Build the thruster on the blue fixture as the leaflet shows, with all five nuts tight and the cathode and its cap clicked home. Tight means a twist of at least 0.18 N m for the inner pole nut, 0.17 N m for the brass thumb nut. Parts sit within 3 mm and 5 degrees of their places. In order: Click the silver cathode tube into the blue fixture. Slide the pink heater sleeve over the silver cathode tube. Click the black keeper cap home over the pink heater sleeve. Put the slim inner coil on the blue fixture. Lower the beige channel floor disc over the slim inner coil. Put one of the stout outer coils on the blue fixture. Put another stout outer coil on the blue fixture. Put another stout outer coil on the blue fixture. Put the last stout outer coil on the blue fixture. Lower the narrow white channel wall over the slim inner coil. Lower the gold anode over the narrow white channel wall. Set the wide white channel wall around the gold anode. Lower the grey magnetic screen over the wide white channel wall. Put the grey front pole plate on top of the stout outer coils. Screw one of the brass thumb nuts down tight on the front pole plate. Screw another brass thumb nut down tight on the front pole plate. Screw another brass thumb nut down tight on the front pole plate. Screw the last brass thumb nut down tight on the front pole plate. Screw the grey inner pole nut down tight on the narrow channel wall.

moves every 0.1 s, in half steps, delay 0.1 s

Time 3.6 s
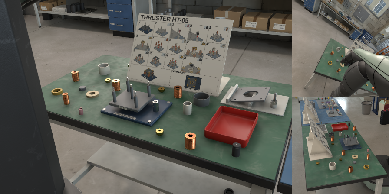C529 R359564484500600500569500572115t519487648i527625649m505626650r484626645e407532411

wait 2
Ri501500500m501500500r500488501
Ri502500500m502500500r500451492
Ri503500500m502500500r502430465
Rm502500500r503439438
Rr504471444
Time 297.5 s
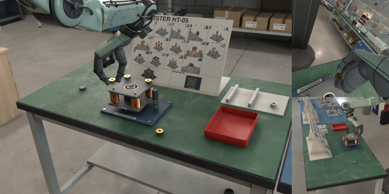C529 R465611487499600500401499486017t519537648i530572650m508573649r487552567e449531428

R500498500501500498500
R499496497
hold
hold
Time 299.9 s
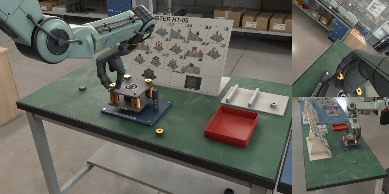C529 R465615488500600499422501562017t518536648i530572650m508573649r487552567e438552404

R501502498503580499500
R499500497500578500500
R499500497500572500500
R501502498501568498500
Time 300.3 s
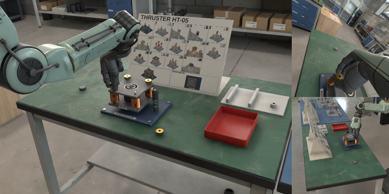C529 R465614488499600499470501596017t518537648i530572650m508573650r487552567e426560391

R499500497501564498500
R499500497501562498500
R498502499501558498500
R498500499501556498500
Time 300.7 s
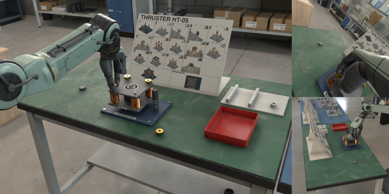C529 R465615488500600500518500598017t518537648i531573650m508573650r487552567e419562384

R499500497501556498500
R499500497500556500500
R498500499500554500500
R498500499498554499500
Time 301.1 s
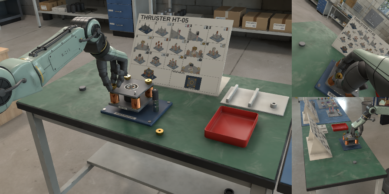C529 R465615488499600500557500582017t518537648i531573650m508573650r487552567e415563383

R498500499498556499500
R498502499500558500500t503507499i499494498
R498500499500562500500
R498500499498566499500
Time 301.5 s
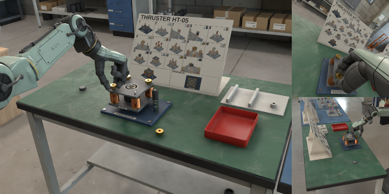C529 R465615488499600501586500551017t519537648i531573650m508573650r487552567e414562388

R498502499498568499500
R498502499498572499500
R498500499497578501500
R498502499497582501500
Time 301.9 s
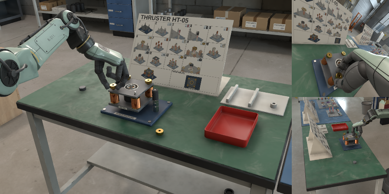C529 R465615488500600501600500499017t520537648i531573650m508573650r487552567e415558402

R497502501497584501500
R498500499497584501500
R498500499499582502500
R498500499499578502500
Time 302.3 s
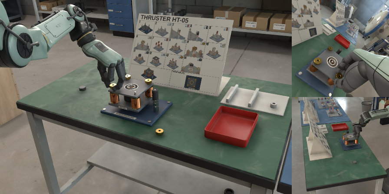C529 R465615488501600501580500440016t520537648i531573650m508573650r487552567e420547421

R498500499497572501500
R498500499499564502500
R498500499499560502500
R498500499499542502500t500507498
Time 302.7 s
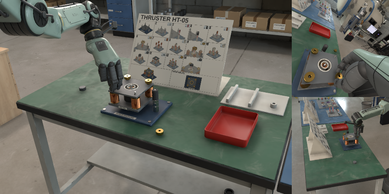C529 R465615488501600501538500408016t520537648i531573650m508572649r487552567e427533436

R500500500499518502500
hold
hold
Rt500505499i499496499m500498499
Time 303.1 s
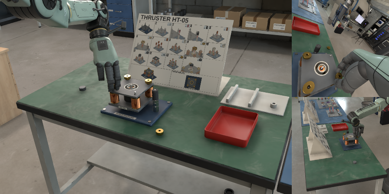C529 R465615488501600500525500403017t520537648i531572650m508572649r487552567e429530439

R499498502t500502500i500499500m500499500
R499498502500498500500t500499500i500501500m500501500
R499500502500492500500
R499500502500472500500t500499500i500501500m500501500
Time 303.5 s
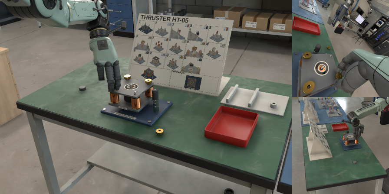C529 R465614488500600500526500404019t520536649i531574650m508573650r487552567e429530439

R499500502500452500500t500499500m500501500
R500500500500442500500t500496500i500503500m500503500
R500500500501434498500i499504499m500505499
R498500499501426498500t500498500
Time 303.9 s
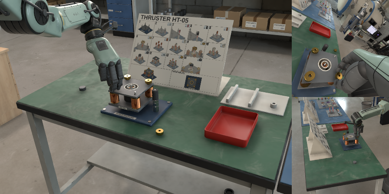C529 R465614488500600500559500419024t520533648i531577650m508576650r487552567e422543427

R499500497501422498500i500501500m500502500
R498500499501418498500i500502500m500502501r500498505
R499498497501416498500r500498506
R501498498501416498500r500499506
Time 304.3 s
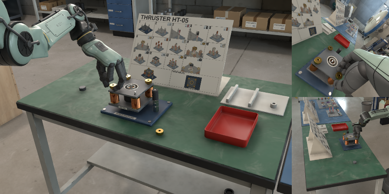C529 R464615488499600499595500467028t520532648i531579650m508580650r487550570e416555408

R501500498501418498500m501501500r500499507
R501500498503422499500r500499506
R502500497503426499500r500499505
R502498497503432499500
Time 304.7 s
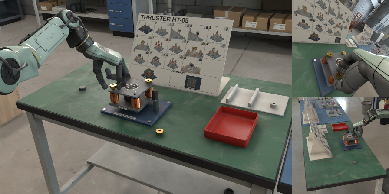C529 R464615488500600499596501528029t520532648i530581650m508581650r487549578e414561391

R500498500503436499500
R500500500503440499500
R501500498502442501500
R503498499502444501500
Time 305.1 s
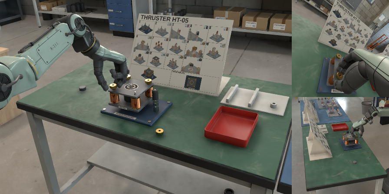C529 R464615488500600499572500569029t520532648i530581650m508581650r487549579e415563383

R504498498501446498500
R504500498501446498500
R503500499502444501500
R503498499501444503500
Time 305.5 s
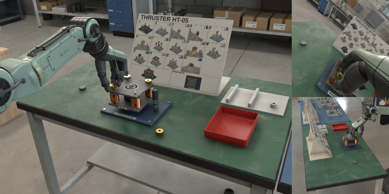C529 R464615487501600500537500593029t520532648i530581650m508581650r487549579e417563382

R503500499499444502500
R504500500500442500500
R503500499500438500500
R502498501499434502500
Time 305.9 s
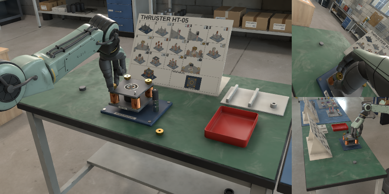C529 R465615487501600500493500600029t520532648i530581650m509581650r487549579e423561388

R502500501499430502500
R504500500499426502500
R504500500499424502500
R502498501499418502500
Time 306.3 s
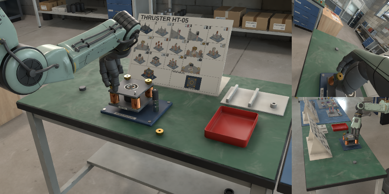C529 R465615487501600500442500582029t520532648i530581650m509581650r487549579e435555400

R502500501497416501500
R502498501498420499500
R500498500498426499500
R500498500497442501500
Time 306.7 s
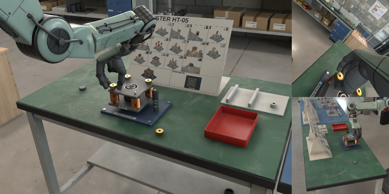C529 R465615487500600501404500526029t520532648i530581650m509581650r487549579e445543416

R500498500497470501500
hold
R498500499
hold
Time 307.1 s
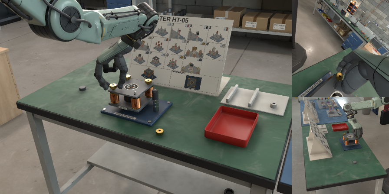C529 R465614488500600500401500513029t520532648i530581650m509581650r487549579e447539420

hold
R500500500500502500500t500501500m500499500
R500500500500508500500t500504500i500496500m500495500
R500500500500532500500i500493500
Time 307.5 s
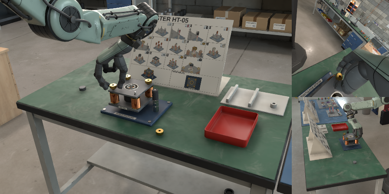C529 R465614488500600500401500515028t520533648i530580650m508580650r487549579e447539420

R501500498500558500500t500504500i500491500m500495500
R500500496500574500500t500504500i500496500m500495500
R499500497500582500500i500501500m500495500
R498500499503584499500t500499500i500499500m500498499
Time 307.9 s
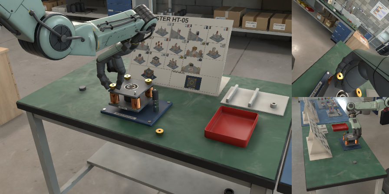C529 R465614487500600499418500557019t520537649i531574650m509576651r487549579e439551405

R499502497503582499500t500505499i500496499m499496498r500500499
R499502497500580500500t501512496i499493498m499493496r500500497
R501500498500574500500t502518495i499491498m499490496r500500496
R501500498501570498500t502516495
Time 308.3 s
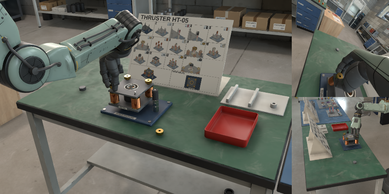C529 R465615487499600499466501594016t519539648i531572650m508576650r487549577e427559391

R500500500501566498500i499492498m500489496r500500497
R500500500501562498500i498492497r500500497
R501500498501560498500r500500497
R499500497501558498500r500501497
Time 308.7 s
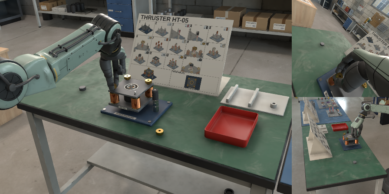C529 R464615488499600500520500598015t520539648i531572650m509576650r487549573e419562384

R499500497501558498500r500501497
R501500498499556497500
R501500498498554499500r500501497
R499500497500556500500
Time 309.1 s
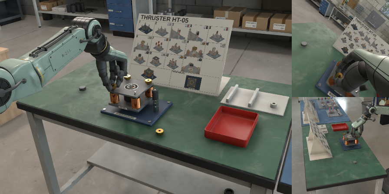C529 R464615488500600500554500584015t520539648i531572650m509576650r487550570e415563382

R499500497498556499500
R499500497498558499500r500501499
R498500499498562499500
R498500499498564499500
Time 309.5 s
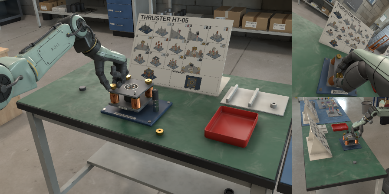C529 R464615488500600501585500553015t520540648i531572650m509576650r487551568e414562387

R498500499498568499500
R498500499497574501500
R498500499497578501500
R499500497497582501500
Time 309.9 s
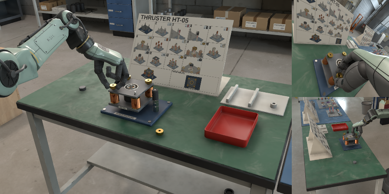C529 R464615488500600501600500502015t520540648i531572650m509576650r487551568e415558401

R499500497497584501500
R498500499497584501500
R498500499497582501500
R499500497498578503500
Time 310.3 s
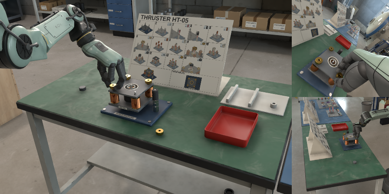C529 R465615489501600501582500442015t520539648i531572650m509576650r487551568e419547421

R498500499498572503500
R497500498497564501500
R497500498499560502500
R497500498499550502500
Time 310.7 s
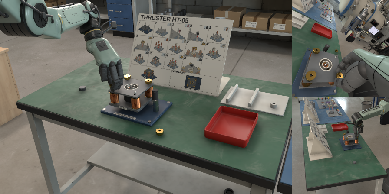C529 R465615489501600500541500409015t521539648i531572650m509575650r487551568e427534436

R497500498499526502500
hold
hold
Rt500509498i499495499m499494498
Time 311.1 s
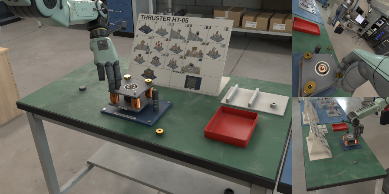C529 R465615488501600500525500403015t521539648i531572650m509575650r487551568e429529439

R496500500499498502500t500502500i500499500m500499500
R497500498499496502500t500499500i500501500m500501500
R497500498499492502500
R496500500500474500500i500501500m500501500
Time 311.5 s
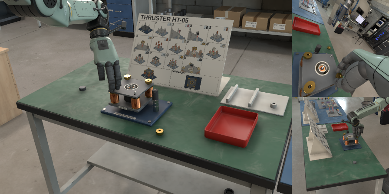C529 R465614488500600500527500404019t521537649i531573650m509576650r487551568e429530439

R497500501500454500500t499500500i500501500m500501500
R498500499500442500500t499496500i500504500m500504500
R498500499500434500500t499494500i499506500m500504500r500498505
R498500499500426500500t499495500i499506500r500499506
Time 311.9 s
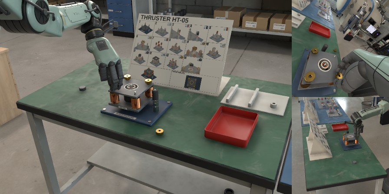C529 R465615488500600500558500419023t521535649i532576650m509578650r487551568e422542427

R498500499501422498500t499498500i499503500r500499506
R498500499501418498500r500499507
R499500497501414498500
R499500497501414498500r500499504
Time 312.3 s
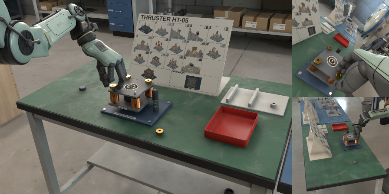C529 R464615488499600500594501465030t520531649i530581650m509580650r487549576e416555408

R499500497501416498500
R501498498501422498500r500500501
R501498498501426498500
R501498498503430499500
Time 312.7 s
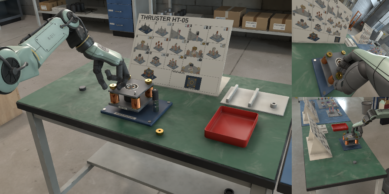C529 R464615488499600499597501525030t520531649i530581650m509581650r487549579e415561392

R499498497503434499500
R501498498503438499500
R503498499503440499500
R503498499501442498500
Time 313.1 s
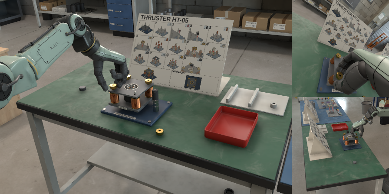C529 R464615488499600499573501568030t520531649i530581650m509581650r487549579e415563383

R501500498501444498500
R501500498501444498500
R504500498502446501500
R505498499502446501500
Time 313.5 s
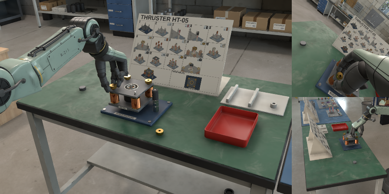C529 R464615487501600500538500592030t520531649i530581650m509581650r487549579e417563382

R503500499500442500500
R502500501500440500500
R503500499500438500500
R503498499499436502500
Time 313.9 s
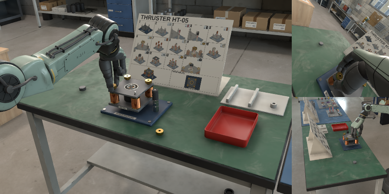C529 R465615487501600500494500600030t520531649i530581650m509581650r487549579e423561388

R503500499499432502500
R502500501500426500500
R503500502498422499500
R503498502497418501500
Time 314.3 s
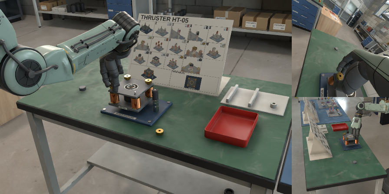C529 R465615487501600501444500583030t520531649i530581650m509581650r487549579e434555399

R502498501497416501500
R502498501497420501500
R502498501497424501500
R500498500497438501500
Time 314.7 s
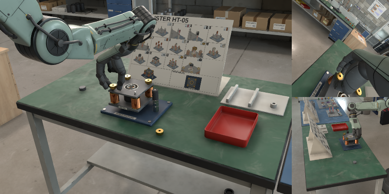C529 R465615488500600501406500535030t520531649i530581650m509581650r487549579e445543416

R500498500497468501500
R498498499
hold
R498498499500500500500
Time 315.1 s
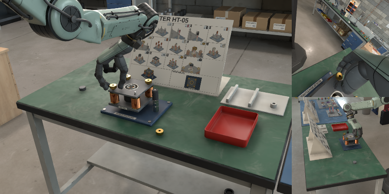C529 R465615488500600500401500514030t520531649i530581650m509581650r487549579e447538421

R500500500t500503500i500497500m500496499
Rt500506500i500494500m500494499
R502502501500514500500t500506500m500494500
R500500500501542498500i500494500m500495500
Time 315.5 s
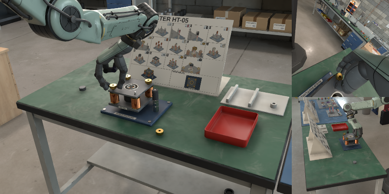C529 R465615488500600500401500515022t520535649i530577650m509576650r487549579e447539419

R499500497500564500500t500499500i500497500m499500500
R499500495500576500500t500505498i500497499m499497498r500500499
R499500497500584500500t501512496i499496498m499494497r500500496
R500500500503584499500t502517495i499493497m500491496
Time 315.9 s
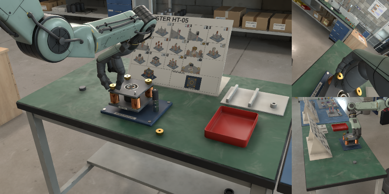C529 R465615487500600499421501561018t519538648i531573650m508576650r487549579e438552404

R500500500503582499500r500500496
R500498500501578498500t501514496i499493498m500490496r500500497
R500498500501572498500r500500497
R500500500503568499500r500500497
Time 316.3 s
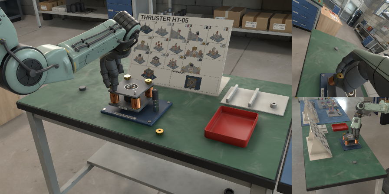C529 R465615487500600499470501595016t520540648i531573649m508576650r487549574e426560390

R500500500503564499500r500501497
R501498498501560498500
R500498500500558500500r500501497
R500500500500558500500
